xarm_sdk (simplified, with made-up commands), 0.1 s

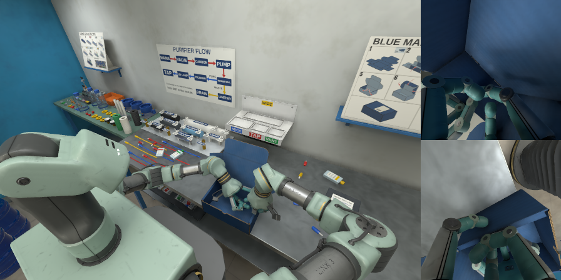R 478 -101 60, 6 11 -99, -51 86 6, 13, tips 0 -14 139, -19 -10 93, -6 6 144. L 485 -55 31, -11 -76 -64, 20 62 -76, 22, tips 0 -19 133, 17 -9 109, -16 -9 108. Base. Camera 22 -254 784, 63 50 -59, 57 -82 -8
right.set_servo_cartesian([478.0, -100.8, 60.4, 176.3, 6.4, -149.4])
right.set_gripper_position(81)
right.move_thumb(0.0, -14.3, 139.2)
right.move_index(-19.3, -10.1, 93.5)
right.move_middle(-5.6, 6.0, 144.0)
left.set_servo_cartesian([485.5, -55.4, 30.7, -130.1, 4.8, 167.5])
left.set_gripper_position(133)
left.move_thumb(0.0, -19.4, 132.7)
left.move_index(16.8, -9.3, 108.5)
left.move_middle(-16.1, -9.5, 108.0)
base.move(0.0, 0.0, 0.0)

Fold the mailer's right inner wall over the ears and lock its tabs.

right.set_servo_cartesian([477.4, -101.2, 58.9, 176.4, 6.2, -149.4])
right.set_gripper_position(73)
right.move_thumb(0.0, -18.2, 138.2)
right.move_index(-11.3, -12.1, 96.5)
right.move_middle(6.2, -6.1, 133.9)
left.set_servo_cartesian([486.4, -50.7, 31.1, -130.8, 4.5, 167.5])
left.set_gripper_position(81)
left.move_thumb(0.0, -2.3, 145.7)
left.move_index(16.9, -9.4, 108.6)
left.move_middle(-16.3, -9.4, 108.3)
base.move(0.0, -0.1, 0.0)
